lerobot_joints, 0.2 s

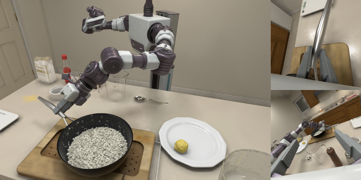R joints 76 45 -42 145 -47 -22 -48, 436 21 333, 45 89 -7, 85 -45 -26, 104. L joints 83 56 -71 69 -52 -8 -150, 740 421 104, 73 -13 -67, -64 -46 -61, 21. Torso joints 699. Camera 747 1030 544, -44 -73 -52, -87 50 3
{"right_j1.pos": 76.0, "right_j2.pos": 44.5, "right_j3.pos": -42.2, "right_j4.pos": 144.5, "right_j5.pos": -46.9, "right_j6.pos": -21.8, "right_j7.pos": -48.1, "right_grip.pos": 100, "left_j1.pos": 82.9, "left_j2.pos": 55.6, "left_j3.pos": -71.1, "left_j4.pos": 69.1, "left_j5.pos": -51.9, "left_j6.pos": -8.1, "left_j7.pos": -149.7, "left_grip.pos": 20, "t1.pos": 699.3}

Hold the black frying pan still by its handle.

{"right_j1.pos": 75.9, "right_j2.pos": 44.6, "right_j3.pos": -42.2, "right_j4.pos": 144.6, "right_j5.pos": -46.9, "right_j6.pos": -21.9, "right_j7.pos": -48.1, "right_grip.pos": 100, "left_j1.pos": 82.6, "left_j2.pos": 59.5, "left_j3.pos": -70.9, "left_j4.pos": 73.3, "left_j5.pos": -53.5, "left_j6.pos": -0.7, "left_j7.pos": -155.7, "left_grip.pos": 0, "t1.pos": 699.5}
